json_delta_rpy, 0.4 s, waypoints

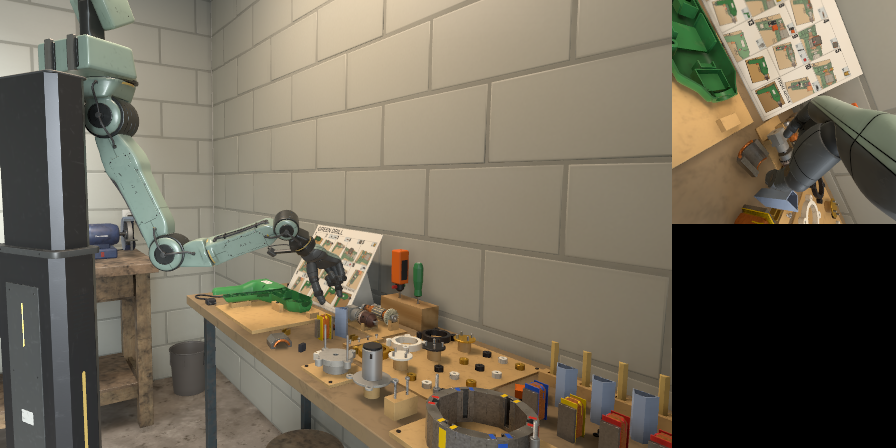R 405 -530 94, -2 -34 -94, 99 -17 4, 44, tips 20 13 149, 19 99 150, 8 52 90, -13 48 80. Base. Camera -816 -1155 431, 89 44 -9, 45 -89 1

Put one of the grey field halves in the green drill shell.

{"arm": {"position": {"x": 0.7, "y": 1.6, "z": -70.6}, "rotation": {"roll": -0.2, "pitch": 0.4, "yaw": 0.4}, "thumb": {"thumb_x": 0.1, "thumb_y": 0.2, "thumb_z": -0.2}, "index": {"index_x": 0.3, "index_y": 0.4, "index_z": -0.2}, "middle": {"middle_x": 0.0, "middle_y": 0.0, "middle_z": -0.4}, "ring": {"ring_x": 0.0, "ring_y": -0.1, "ring_z": -0.4}}}
